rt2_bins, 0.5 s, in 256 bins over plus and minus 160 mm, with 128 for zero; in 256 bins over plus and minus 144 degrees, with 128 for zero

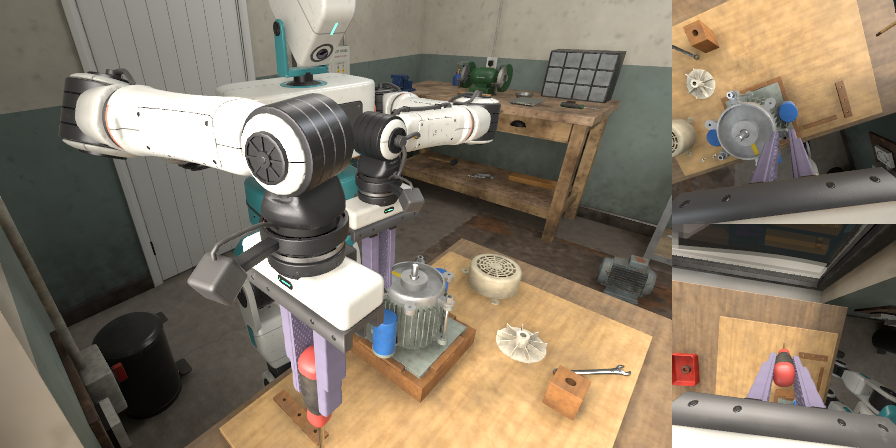R 580 -302 260, 0 0 -100, -98 -17 0, 28. L 418 -76 189, 1 3 -100, -3 -100 -3, 18. Base. Camera 806 -425 597, -72 49 -49, 57 82 -2

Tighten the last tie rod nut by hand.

0 128 128 128 128 128 128 254 127 127 127 127 125 181 220 128 128 128
